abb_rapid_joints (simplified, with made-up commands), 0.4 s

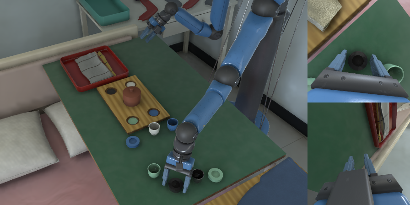R joints 4 -6 134 3 -86 -93, 502 -235 87, 67 0 -75, 75 0 67, 33. L joints 41 55 33 -5 -67 -167, 607 703 23, 22 30 -93, 80 -60 0, 71. Torso joints 547. Base. Camera 884 1376 1097, -20 -71 -67, -97 25 2
T_ROB_R: MoveAbsJ [4.3,-5.6,133.7,3.1,-86.4,-93.5], v10, fine, tool0;
T_ROB_R: g_MoveTo 32.6;
T_ROB_L: MoveAbsJ [41.4,55.4,33.1,-4.8,-67.1,-167.3], v10, fine, tool0;
T_ROB_L: g_MoveTo 71.5;
Set_torso [546.9];
Set_base [0.0,0.0,0.0];

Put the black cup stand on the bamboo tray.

T_ROB_L: MoveAbsJ [41.4,55.6,32.7,-4.8,-66.9,-167.3], v10, fine, tool0;
T_ROB_L: g_MoveTo 65.5;
Set_base [0.0,-0.1,0.0];
